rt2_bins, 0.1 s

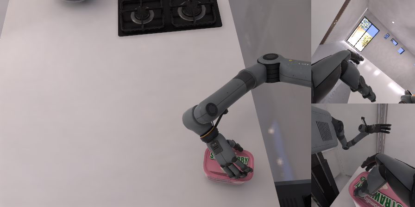R 424 -91 125, -70 11 -71, -4 98 19, 69, tips 16 4 124, 27 89 125, 6 89 125, -16 89 121. L 452 223 274, 47 -86 -19, -88 -47 -3, 96, tips 17 13 122, 29 -106 124, 6 -107 125, -18 -107 121. Camera 671 247 1166, 3 -49 -87, -100 6 -7

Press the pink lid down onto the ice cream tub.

0 128 128 126 128 128 128 73 128 128 128 128 128 128 128 128 128 128 128 128 128 128 128 128 128 128 0 128 128 128 128 128 128 128 128 128 128 128 128
